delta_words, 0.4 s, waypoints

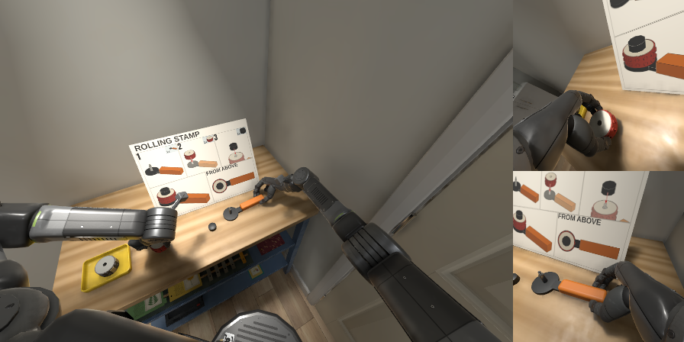R 14 642 472, -49 83 -27, -47 0 88, 22, tips 15 29 124, 24 66 125, 7 66 125, -11 43 56, -22 42 50. L -316 602 271, 0 100 0, 94 0 -33, 50, tips 15 -15 124, 24 -80 125, 7 -79 125, -10 -40 60, -21 -40 54. Base. Camera 660, 0 71 70, 100 0 0

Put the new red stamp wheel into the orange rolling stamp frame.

R right 0 tipaway 0 close 14t502518494i499490497m498492497r500499500l500500500 L right 63 up 26 away 40 cw 2 close 14t501495500i499505500m500506500r500498498l500499498 B500500500
